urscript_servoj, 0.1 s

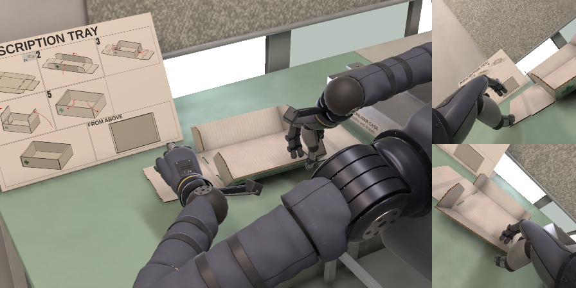R joints 78 23 -91 116 41 -96 99, 484 -26 51, 0 0 -100, 99 -13 0, 34, tips 15 20 125, 23 70 126, 6 69 126, -10 40 66, -22 39 60. L joints 21 63 -46 123 -21 -38 83, 554 233 64, 66 -14 -74, -72 15 -67, 51, tips 15 -14 125, 23 -80 126, 7 -80 125, -10 -40 66, -21 -39 60. Torso joints 677. Base. Camera -473 782 882, 72 -44 -54, -53 -84 -1
servoj([1.3647, 0.4058, -1.5905, 2.0229, 0.7199, -1.6769, 1.7200]) # right
rq_move(165) # right
set_thumb([0.015, 0.020, 0.125]) # right
set_index([0.023, 0.070, 0.126]) # right
set_middle([0.006, 0.069, 0.126]) # right
set_ring([-0.010, 0.040, 0.066]) # right
set_little([-0.022, 0.039, 0.060]) # right
servoj([0.3657, 1.1045, -0.8102, 2.1450, -0.3693, -0.6637, 1.4468]) # left
rq_move(119) # left
set_thumb([0.015, -0.014, 0.125]) # left
set_index([0.023, -0.080, 0.126]) # left
set_middle([0.007, -0.080, 0.125]) # left
set_ring([-0.010, -0.040, 0.066]) # left
set_little([-0.021, -0.039, 0.060]) # left
set_torso([0.677])
set_base([0.000, 0.000, 0.0000])

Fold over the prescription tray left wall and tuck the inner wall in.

servoj([1.3482, 0.4066, -1.6024, 2.0012, 0.6962, -1.6529, 1.7141]) # right
rq_move(174) # right
set_thumb([0.015, 0.022, 0.124]) # right
set_index([0.023, 0.068, 0.126]) # right
set_middle([0.006, 0.068, 0.125]) # right
set_ring([-0.010, 0.040, 0.067]) # right
set_little([-0.021, 0.039, 0.060]) # right
rq_move(118) # left
set_thumb([0.016, -0.013, 0.125]) # left
set_middle([0.006, -0.080, 0.125]) # left
set_ring([-0.010, -0.040, 0.067]) # left
set_base([0.000, 0.000, -0.0001])
